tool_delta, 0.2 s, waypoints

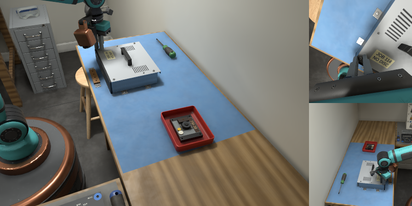R -231 562 988, 0 100 0, 93 0 -38, 15. Camera 633, 2 67 74, 100 -3 0

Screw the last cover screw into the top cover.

R501501499500500429508
